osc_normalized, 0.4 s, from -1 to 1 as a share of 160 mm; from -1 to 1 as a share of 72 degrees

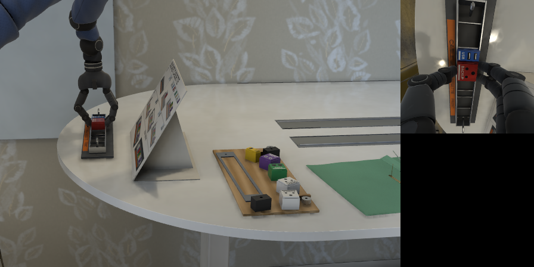R 557 247 1100, 4 -1 -100, 96 -29 5, 40, tips 0 -32 176, 15 31 177, -15 31 178. Base. Camera 26 -1664 1728, 41 85 -32, 90 -43 2

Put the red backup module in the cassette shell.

[0.013, -0.019, 0.215, 0.007, -0.010, -0.007, 0.35, 0.000, -0.028, 0.002, 0.000, 0.039, 0.002, 0.000, 0.039, 0.002, 0.000, 0.000, 0.000]
